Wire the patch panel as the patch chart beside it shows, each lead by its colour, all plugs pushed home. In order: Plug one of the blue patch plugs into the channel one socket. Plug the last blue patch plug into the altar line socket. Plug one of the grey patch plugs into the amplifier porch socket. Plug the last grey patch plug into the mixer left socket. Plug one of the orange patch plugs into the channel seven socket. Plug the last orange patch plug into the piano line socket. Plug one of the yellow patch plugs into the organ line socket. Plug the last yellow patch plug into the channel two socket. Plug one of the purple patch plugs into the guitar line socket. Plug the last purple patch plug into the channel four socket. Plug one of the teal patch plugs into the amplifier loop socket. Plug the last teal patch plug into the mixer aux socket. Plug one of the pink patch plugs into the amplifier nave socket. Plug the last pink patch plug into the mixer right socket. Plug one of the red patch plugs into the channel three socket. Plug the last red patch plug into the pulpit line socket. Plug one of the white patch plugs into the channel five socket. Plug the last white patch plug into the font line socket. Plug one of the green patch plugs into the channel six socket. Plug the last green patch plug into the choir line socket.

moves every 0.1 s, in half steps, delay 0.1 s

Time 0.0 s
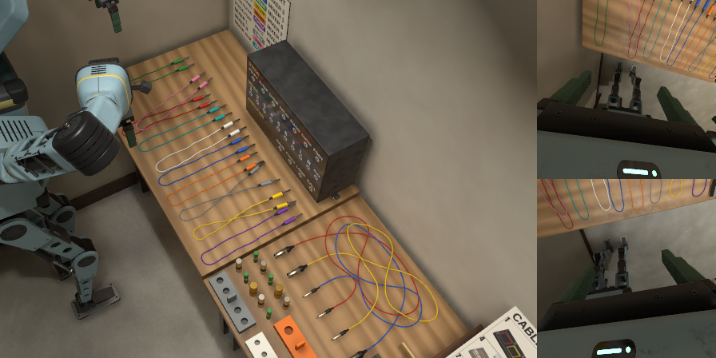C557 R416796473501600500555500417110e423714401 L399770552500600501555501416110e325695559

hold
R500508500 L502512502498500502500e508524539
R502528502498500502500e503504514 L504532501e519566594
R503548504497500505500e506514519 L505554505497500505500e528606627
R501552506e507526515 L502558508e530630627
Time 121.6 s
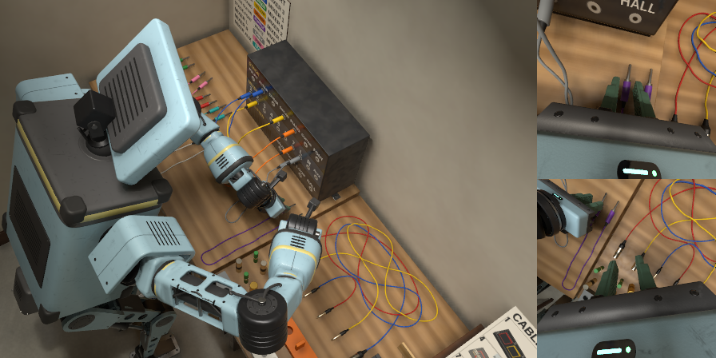C557 R538842417509593537597500477030e508760331 L531876461549582529550500414024e452810498

L496508493
L499510496
L500512500
L500512502
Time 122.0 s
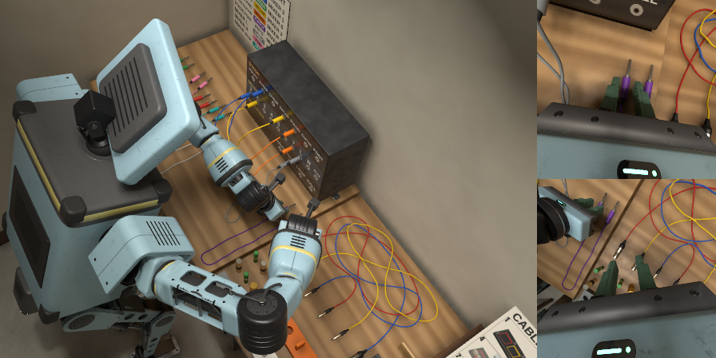C557 R538842417509593537597500477030e508760331 L531877459549582530552500414024e452811496

L500512500
L500512500e502500498
L500512500e502500498
L500510500e499502496
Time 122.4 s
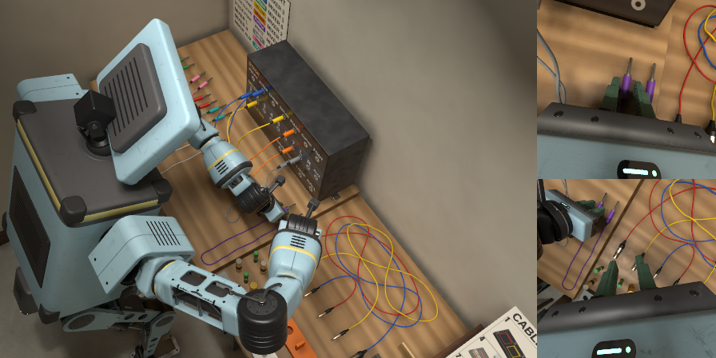C557 R538842417509593537597500477030e508760331 L531880459549582530552500414024e452812496

L500510500
L500512500
R500500500 L500500500
hold
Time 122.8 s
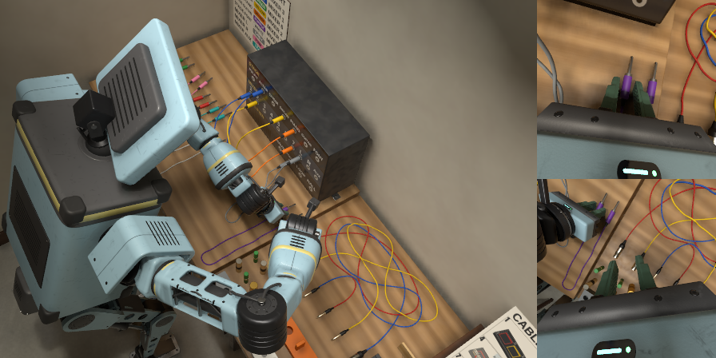C557 R538842417509593537597500477030e508760331 L531881459550582530552500414024e451812495

hold
hold
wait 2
L500500500500500500476
hold
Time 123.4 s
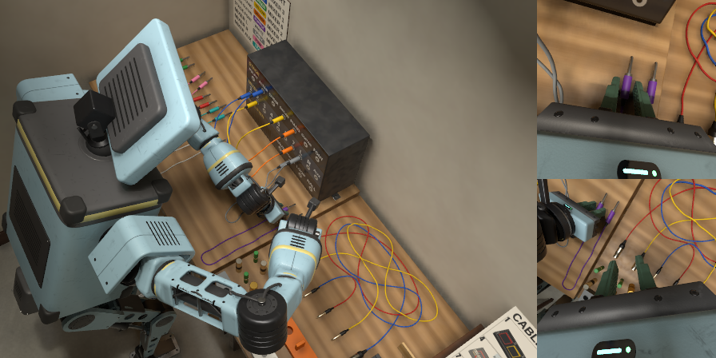C557 R538842417509593537597500477030e508760331 L531881459549582530552500414024e451812495

hold
hold
hold
hold
L500476500
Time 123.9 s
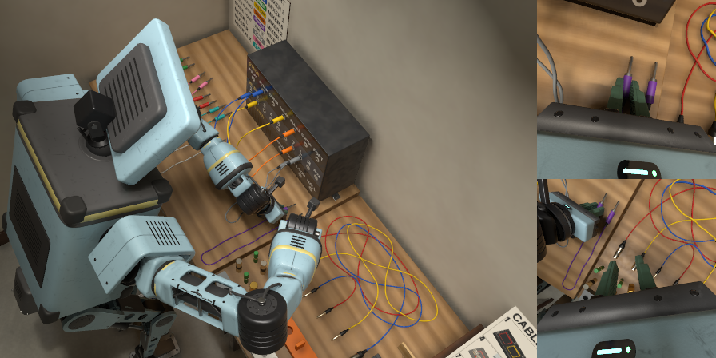C557 R538842417509593537597500477030e508760331 L531881459549582530552500414012e451812495

L500450500
L500426502
L499416504500498500500e507452523
L494406509e504444530
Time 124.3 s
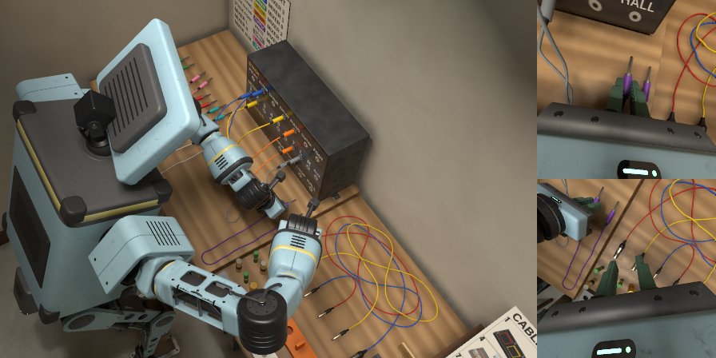C557 R538842417509593537597500477030e508760331 L530869460549582530552500414012e453805500

L489404516e500444539
L483400526500498500500e495446544
L478398533e491444547
L477394535e487442547
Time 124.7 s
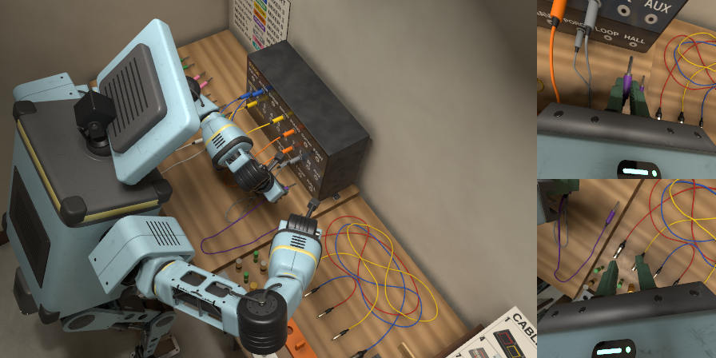C557 R538842417509593537597500477030e508760331 L527848464549582530553499415012e452793509

L477400535500498500500e484446544
L483406538e483450538
L494422542500498500500e486458529
L517466544502498500500e489482518
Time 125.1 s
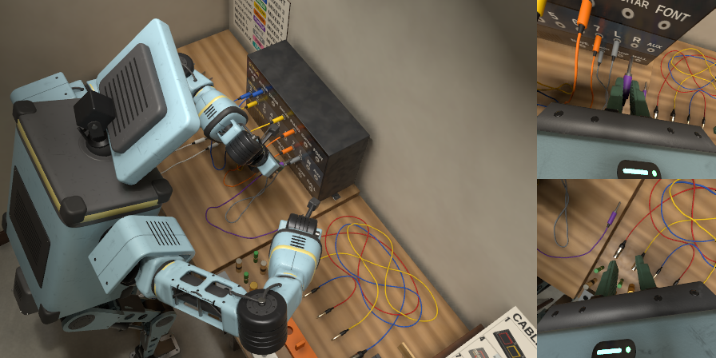C557 R538842417509593537597500477030e508760331 L523829471550581530553499415012e449784516

L537506540e497504505
L543528532e502516498
L538530525e503518495
L521520514e500510498
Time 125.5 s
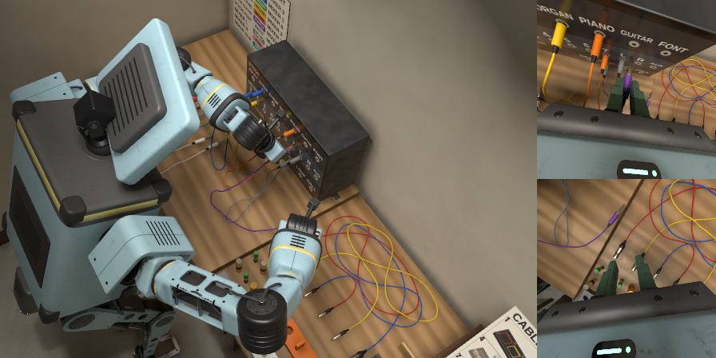C557 R538842417509593536597500477030e508760331 L530828480549581532554500416012e448785517

L507504505
hold
hold
hold
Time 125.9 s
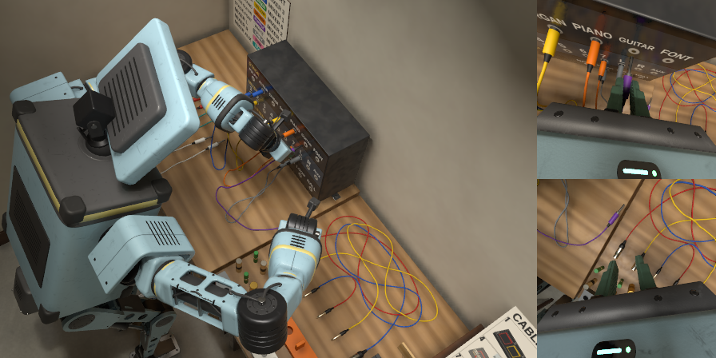C557 R538842417509593537597500477030e508760331 L532829481549581532554500416012e448785517

L500502500498502500500
L502502502496502503500
L507502505
L514502509
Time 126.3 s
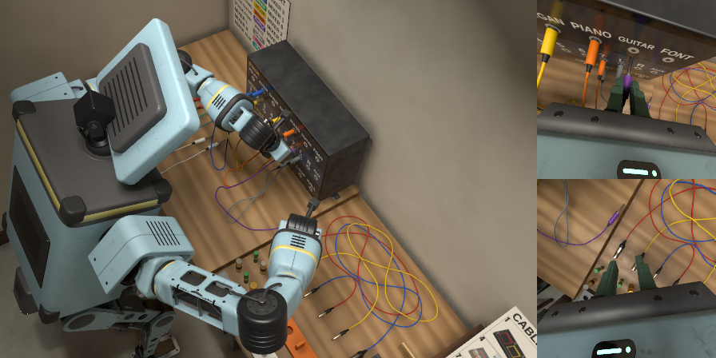C557 R538842417509593537597500477030e508760331 L532830481549582530553499415012e448785517

L521502512
L523500514
L524498516
L524500516
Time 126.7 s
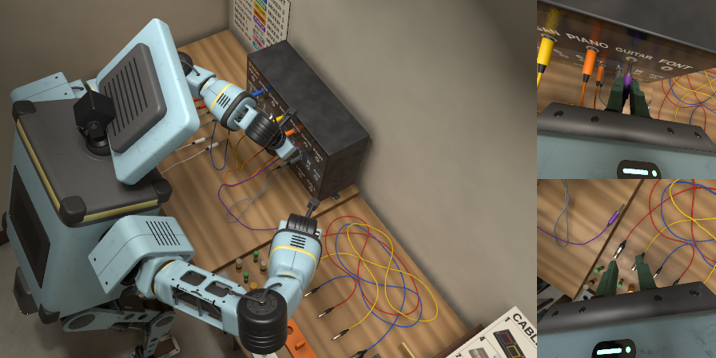C557 R538842417509593537597500477030e508760331 L536830483549582530553499415012e449785516

L529498521
L529500521
L531502522
L526502519
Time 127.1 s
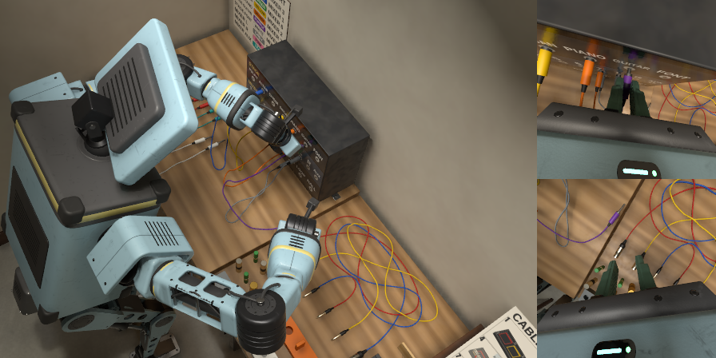C557 R537841417509593537597500477030e508760331 L539830485547583529553500415012e450786513

hold
L515500511
L508500509
L503500505
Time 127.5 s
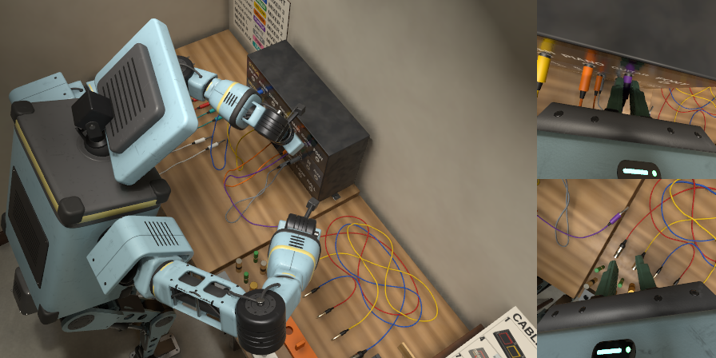C557 R538841417509593537597500477030e508760331 L541830486547583529553500415012e450786513

L501500504
L501500504502500498500
hold
hold
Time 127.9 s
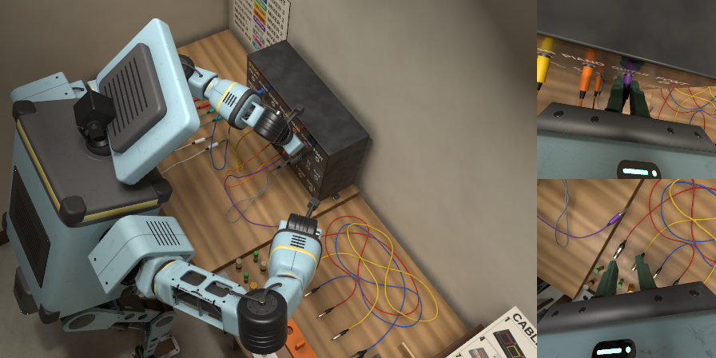C557 R538842417509593537597500477030e508760331 L541830486549582529553499415012e450786514

L503500504502500500517
hold
hold
hold
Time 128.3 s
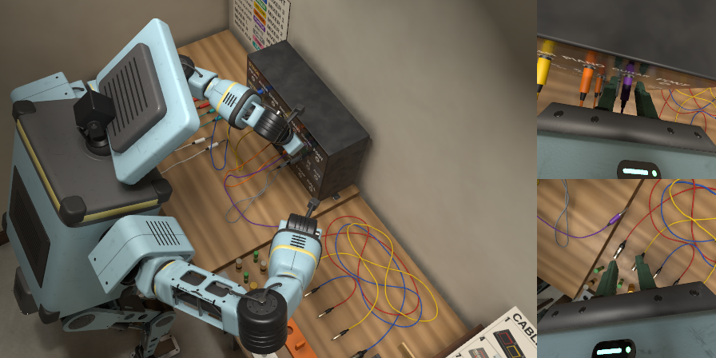C557 R538842417509593537597500477030e508760331 L541830487549582530552500415029e450786514

L493490495
L484474489
L470456484e495470513
L458446474e491464516
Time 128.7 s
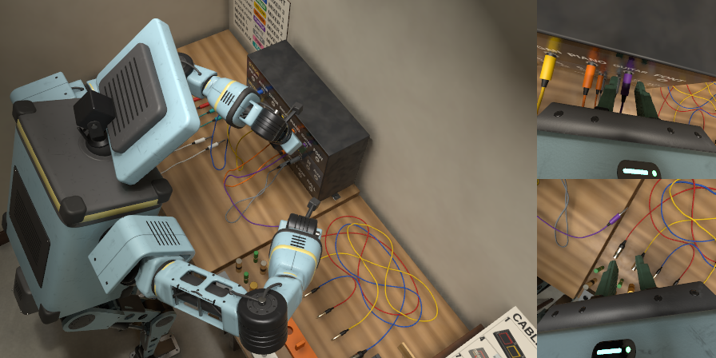C557 R538842417509593537597500477030e508760331 L539826485549582530552500415029e450785514

L444448464e489468516
L432456457e491472514
L425464452e492478512
L423468452e493480507
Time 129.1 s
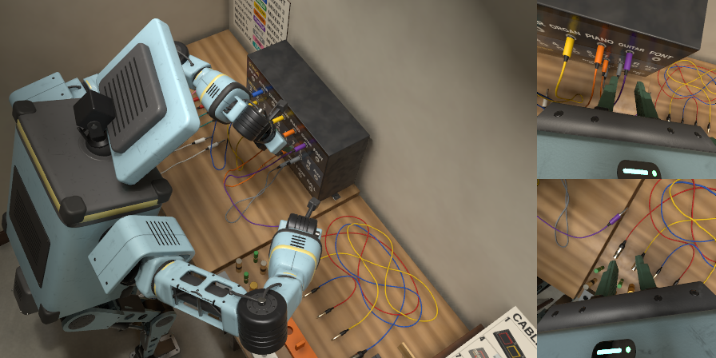C557 R538842417509593537597500477030e508760331 L526816477549582530552500415029e447778518

L430470457e496478501
L444478464
L465488477
L485496489
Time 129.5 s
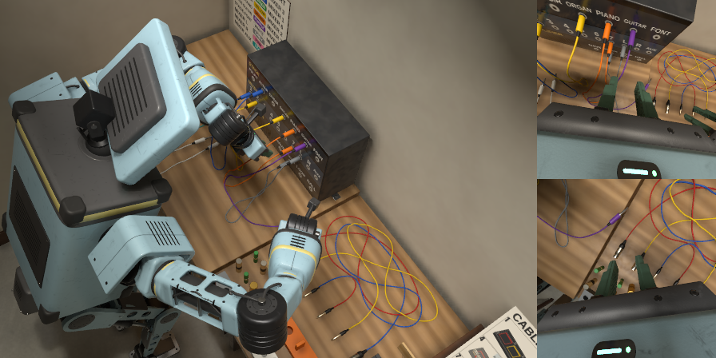C557 R538842417509593537597500477030e508760331 L512810469549582530552500415029e446774519

hold
L500500500
hold
B499498500
B496491500
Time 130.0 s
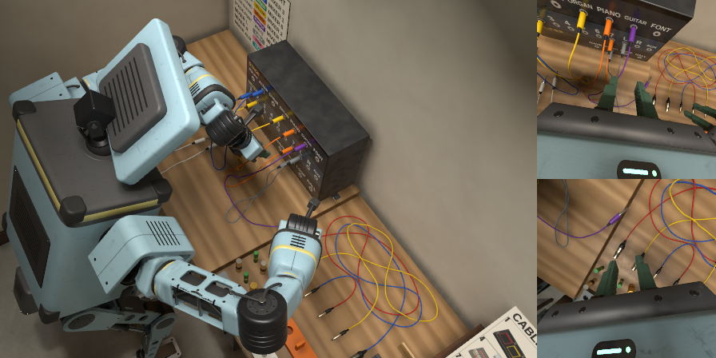C557 R538842417509593537597500477030e508760331 L511810468549582530553500415029e446773519

B492482500
B490476500
L501500494500500500500 B489475500
B491479500
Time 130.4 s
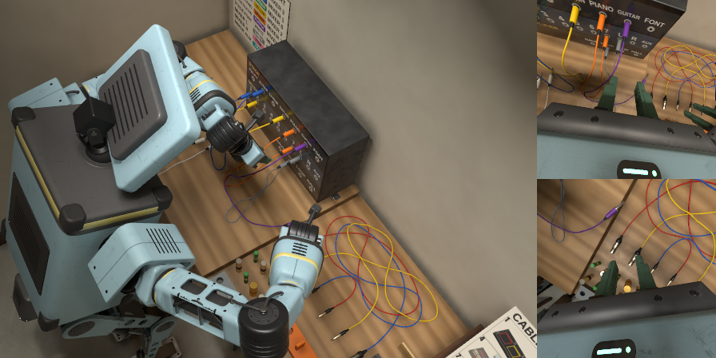C557 R539842410509593536597500477030e509760324 L512810461549582530553500415029e447773512

B495488500
hold
hold
hold
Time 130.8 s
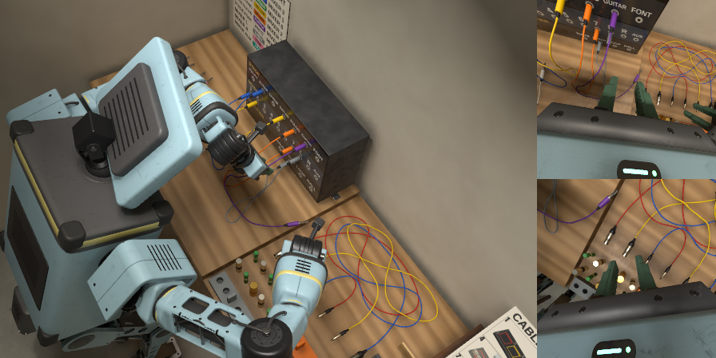C557 R540842403509593537597500477030e510760317 L513810455549582530553500415029e448773506

hold
hold
hold
L500500500
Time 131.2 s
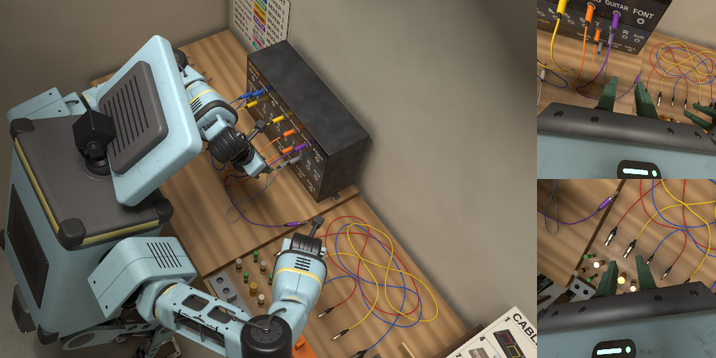C557 R540842404509593537597500477030e510760318 L513810455549582530553500415029e448773506

hold
hold
L509522496500502500500
L521548494500506500500
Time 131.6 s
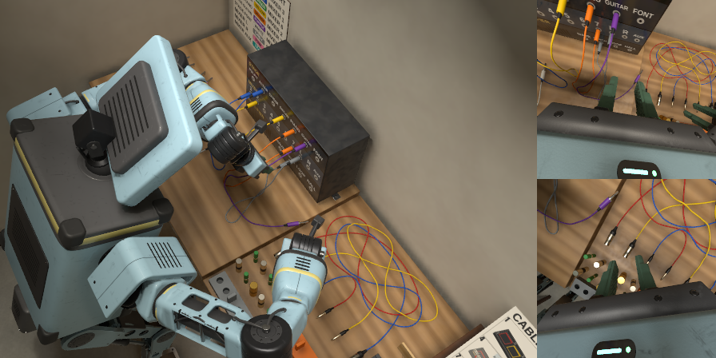C557 R540842404509593537597500477030e510760318 L513810455549582530552500415029e449774506

L533576491500510500500
L542590487500512500500
L546602487500514500500e513550481
L546604485502514500500e510550478
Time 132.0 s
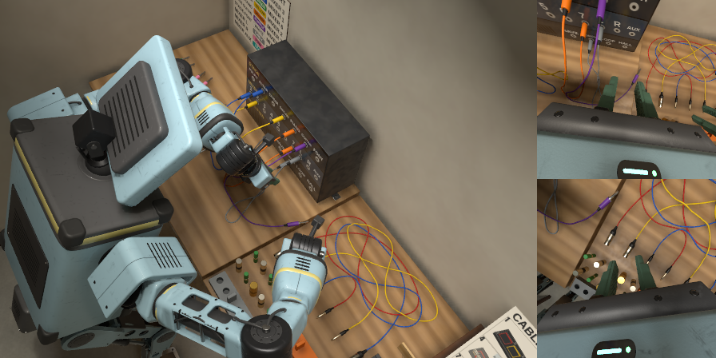C557 R540842404509593536597500477030e510760318 L521827453551582526546500411029e451785503

L546604487502514498500e511554473
L546604485500514498500e509556472
L544604487500512500500e504558471
L541598490500512500500e505554466
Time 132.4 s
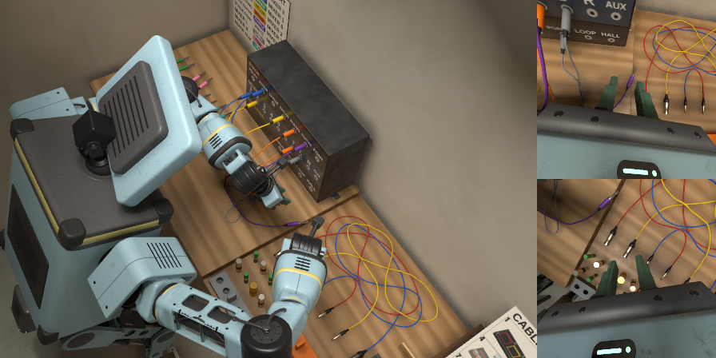C557 R540842404509593536597500477030e510760318 L531850449553582521537500407029e453797496

L534592495500510500500e502550469
L527582501500506498500e499544474
L521568502500504498500
L515556503
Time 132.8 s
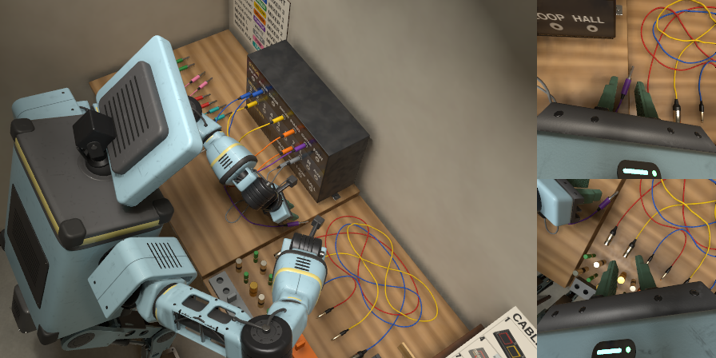C557 R540842404509593537597500477030e510760317 L538866449554582519532500405029e453804491

L509532502
hold
hold
hold
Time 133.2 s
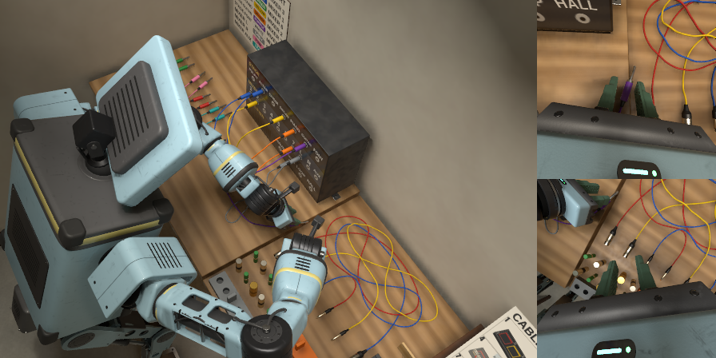C557 R540842404509593537597500477030e510760318 L540874449554582518531500405029e453809488

L483502497498508509496
L466504493495518517490
L453504491494524522500
L447504488493526526494e492488532
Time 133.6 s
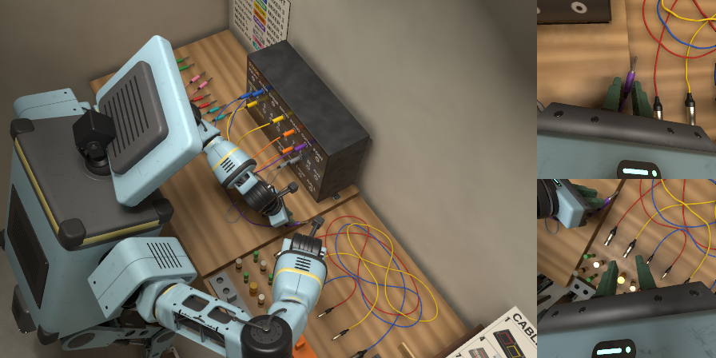C557 R540842404509593537597500477030e510760318 L533875448547587510520500402019e452808493

L444504487493526528500
L449506488497524527500
L465518491498518519500
L483526497500508508500
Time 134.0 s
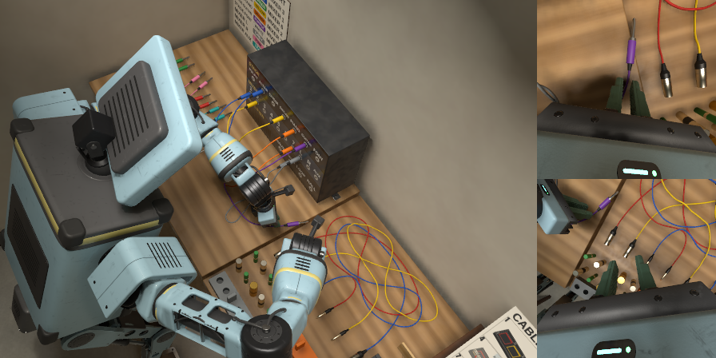C557 R540842404509593537597500477030e510760318 L523877445532595501504500400013e451807497

L494520499
L500506500500500502500
hold
hold
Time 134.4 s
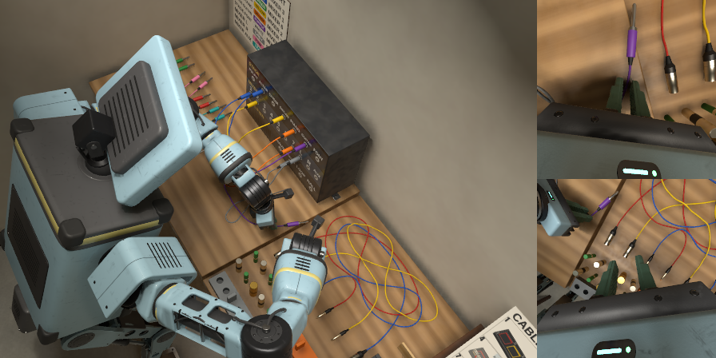C557 R540842404509593537597500477030e510760318 L523879445531595501503500400013e450809496

L498502500
L498506500
L500510500
L500512498
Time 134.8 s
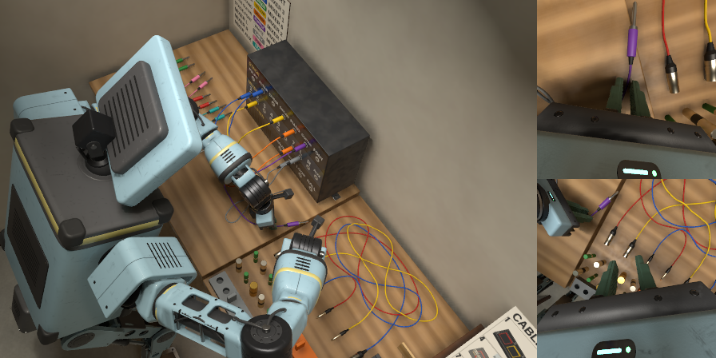C557 R540842404509593537597500477030e510760318 L522880445531595501503500400013e450809496

L500512498
L500512500
L500512502
L500500500
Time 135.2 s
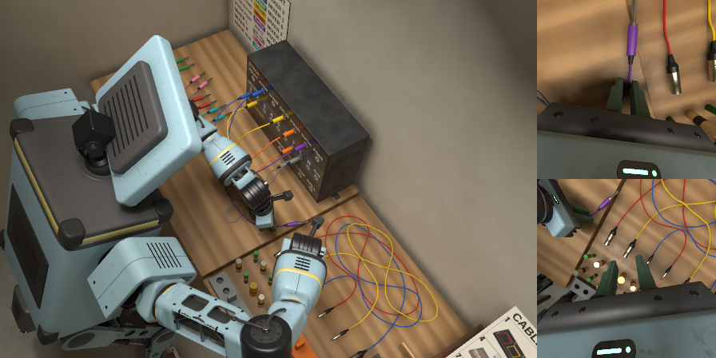C557 R540841404509593537597500477030e510760318 L522882445531595501503500400013e450810495

hold
hold
hold
hold
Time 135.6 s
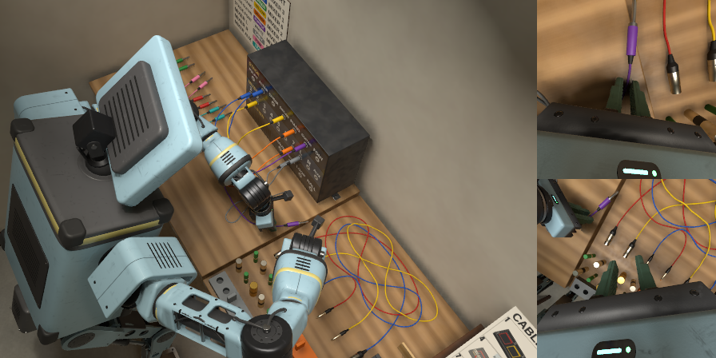C557 R540842404509593537597500477030e510760318 L522882445531595501503500400013e450810495

hold
L500500502500500500487
hold
hold
hold
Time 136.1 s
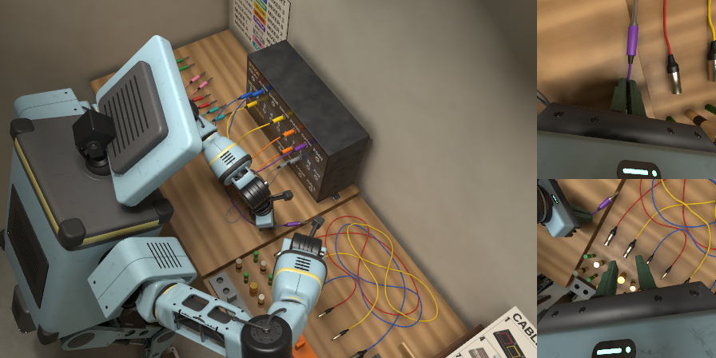C557 R540842404509593537597500477030e510760318 L522882445531595501503500400003e450810496

hold
hold
L481490506
L462484514
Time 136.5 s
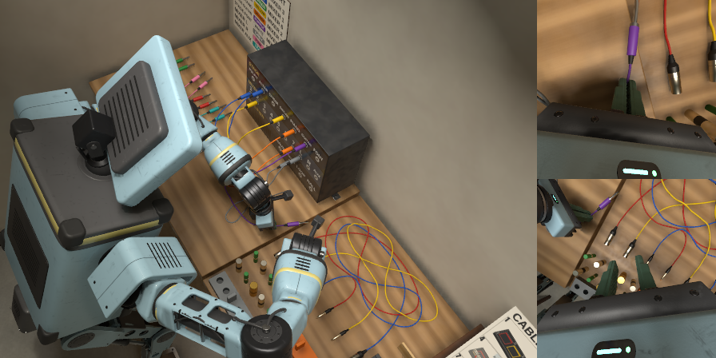C557 R540842404509593537597500477030e510760318 L522882445531595501503500400003e450810496

L449486520
L441496520
L444508517
L454514513500500500510
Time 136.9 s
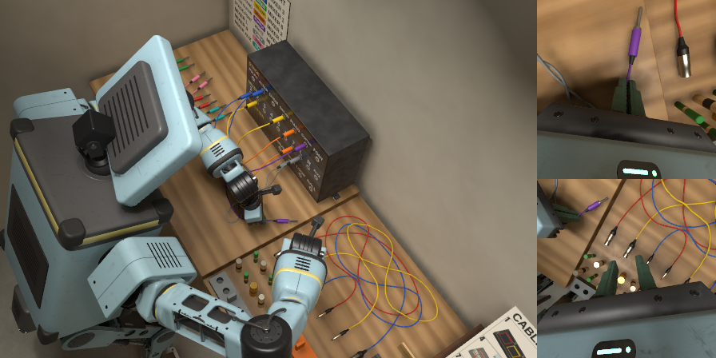C557 R540842404509593537597500477030e510760318 L511879450531595501503500400003e444809508

L473512509
hold
hold
L502496498e504490499
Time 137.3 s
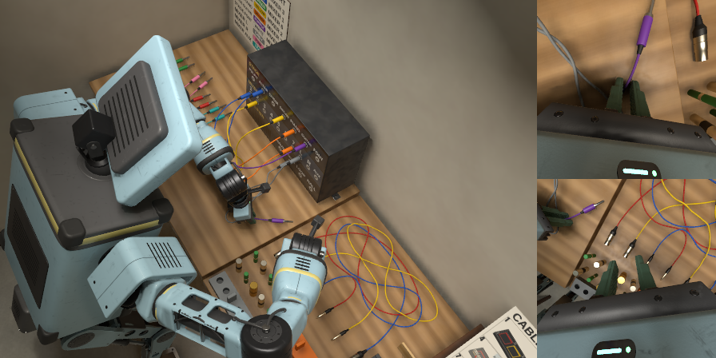C557 R540842404509593537597500477030e510760318 L506881451531595501503500400013e442810510

L500480500
L504466499500500500504
L518464498500498492500
L534468495501496484507
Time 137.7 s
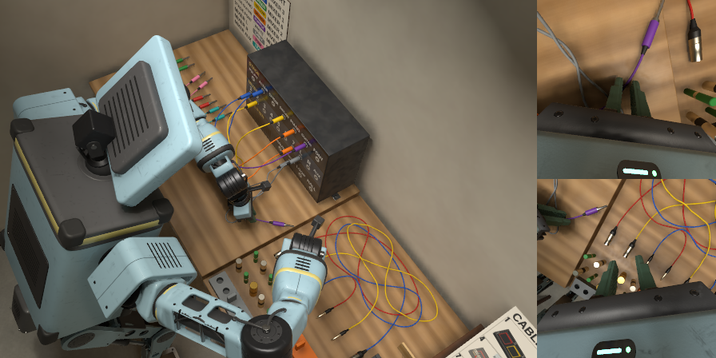C557 R540842404509593537597500477030e510760318 L507876451532595501503500400017e443807511

L551484492501492475500
L564500491502490469505
L559506490504492469500
L549504492503494473500e510512478
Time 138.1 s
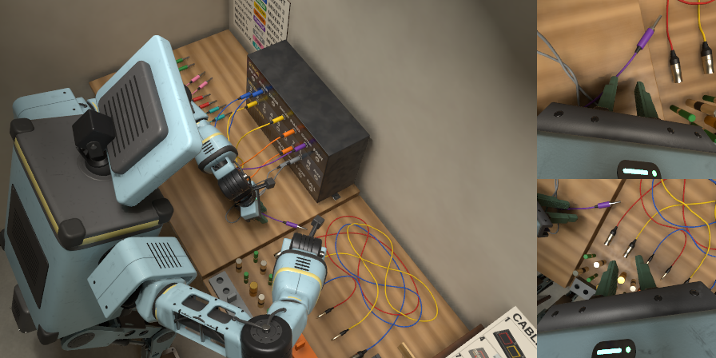C557 R540842404509593537597500477030e510760318 L516874450547588503508500400030e445808508

L527502494501496484500
hold
L500502500
hold
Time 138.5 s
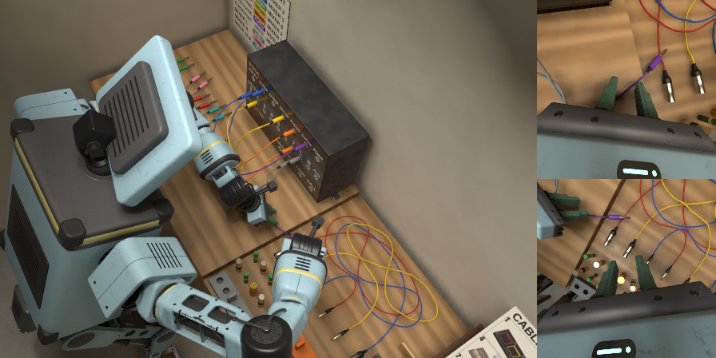C557 R540842404509593537597500477030e510760318 L523874448557582506511500401030e446810505

L500500500500502502500
L495500503501512504500
L489500508500526508495
L482504514500540512500
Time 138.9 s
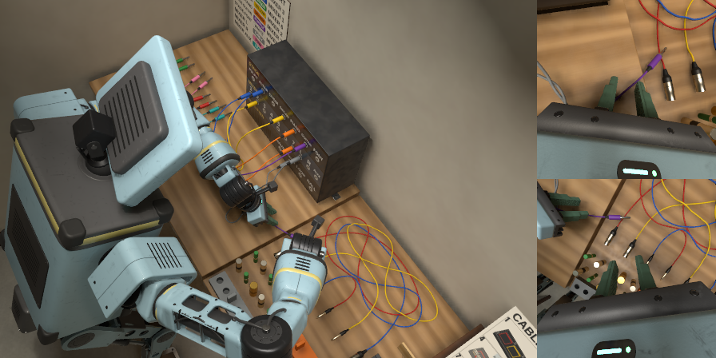C557 R540842404509593537597500477030e510760317 L522874449556583503505500400030e445809507

L478502515501550516496
L475502515504554518500e488466531
L477502517504554518496e493466524
L477504517506554517500e495474517
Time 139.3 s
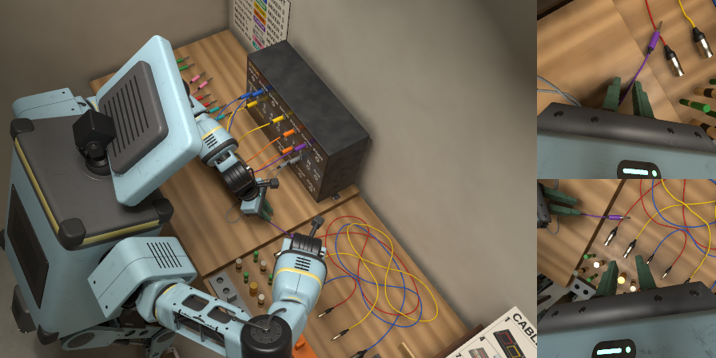C557 R540842404509593537597500477030e510760318 L518875452546588488474501404021e443804513

L475504517507554515497e496482511
L476500515509554514500
L480504512509548513500
L485518507506532509500
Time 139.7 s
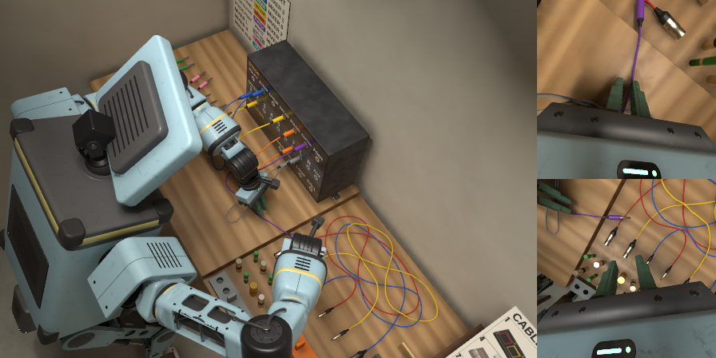C557 R540841404509593537597500477030e510759318 L513875455528593478438501421014e442799515

L493526504505516503500
L496520503
hold
hold
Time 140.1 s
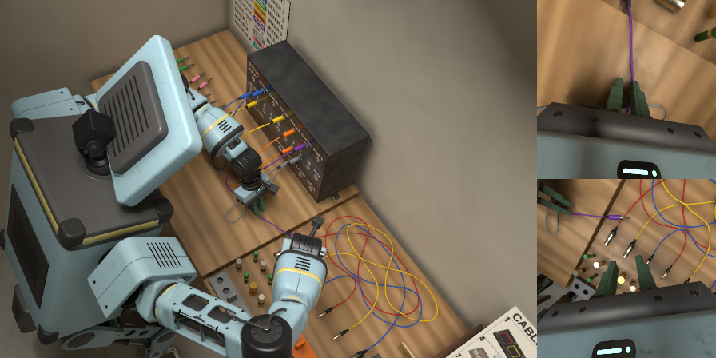C557 R540842404509593537597500477030e510760318 L511879456521595478427501432014e442802514

hold
L500504500
L500508498
L500510498
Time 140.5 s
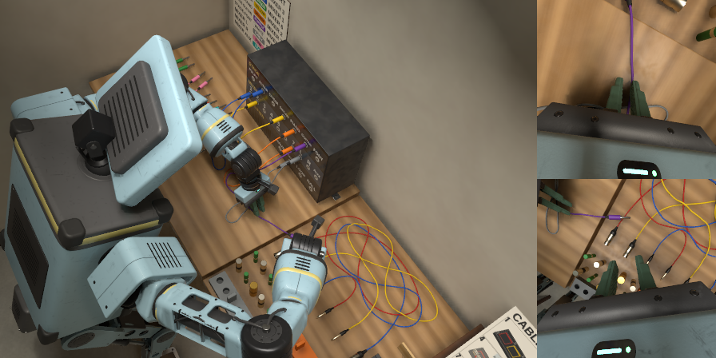C557 R540842404509593537597500477030e510760318 L511880457522595478427501432014e442802514

L500512500
L500512500498500502500
L500500500500500500500
hold
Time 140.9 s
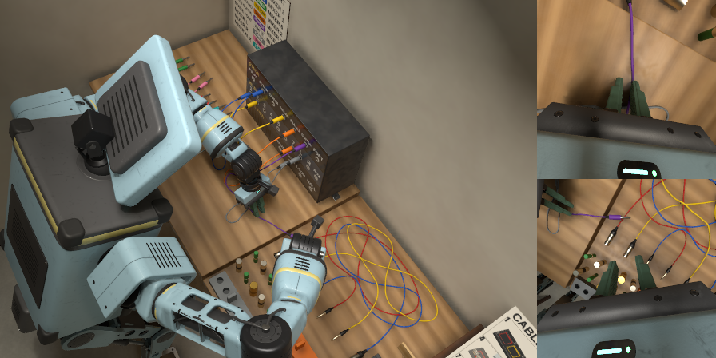C557 R540842404509593537597500477030e510759318 L511881456521595477427500432014e442803514

hold
hold
hold
hold
L500500500500500500486
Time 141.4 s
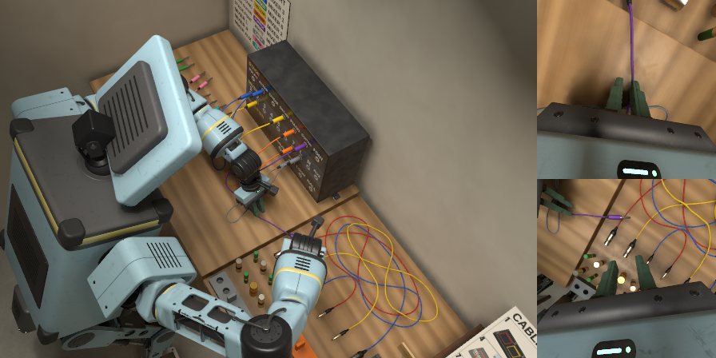C557 R540842404509593537597500477030e510760318 L511881456522595478427501432014e442803514

hold
hold
hold
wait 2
L500502500500500500513
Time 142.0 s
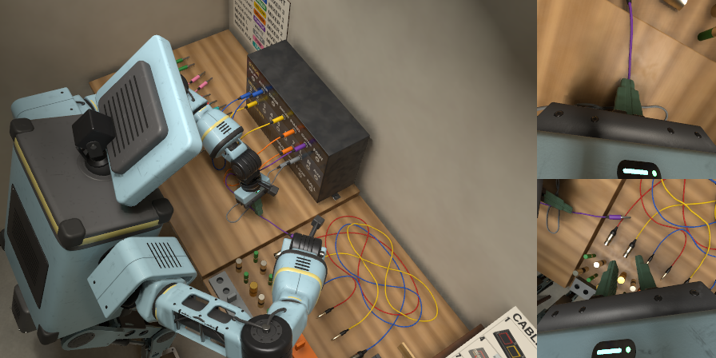C557 R540842404509593537597500477030e510760318 L511881456522595478427501432000e442803514

hold
hold
hold
L500496500
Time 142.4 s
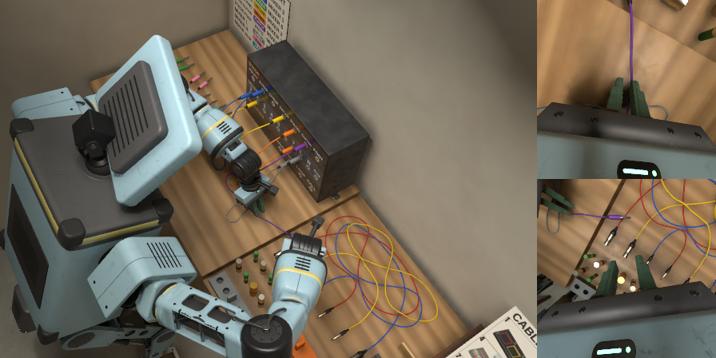C557 R540842404509593537597500477030e510760318 L511881456522595478427501432013e442803514

L498478500498500500500
L495462505493500497506
L484466520483500485500
L473478530472500473503
